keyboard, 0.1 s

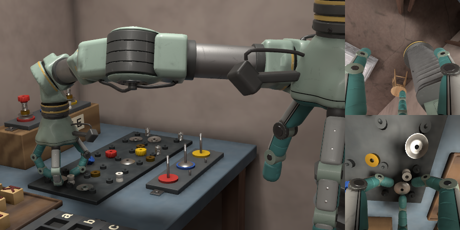R -258 458 1086, 0 100 0, -82 0 -57, 42, tips 0 -29 132, 25 14 132, -25 15 132. L 148 210 447, 0 100 0, -59 0 81, 142, tips 0 82 147, 71 -41 147, -71 -41 147. Base. Camera 468, -1 28 96, 100 2 0

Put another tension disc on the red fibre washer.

-
